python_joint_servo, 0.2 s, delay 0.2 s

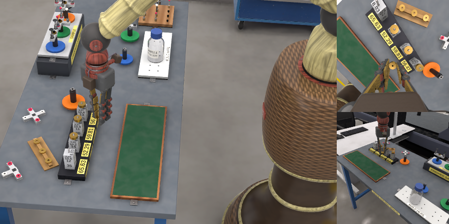R joints -9 41 27 67 1 46 -46, 721 117 90, -1 1 -100, 82 -57 -1, 21. Torso joints 212. Camera 528 1379 1231, -1 -75 -66, -100 -3 4
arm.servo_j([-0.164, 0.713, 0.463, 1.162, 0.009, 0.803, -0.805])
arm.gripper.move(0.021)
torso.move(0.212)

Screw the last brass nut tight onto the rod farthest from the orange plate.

arm.servo_j([-0.227, 0.773, 0.407, 1.070, 0.012, 0.884, -1.532])
arm.gripper.move(0.012)
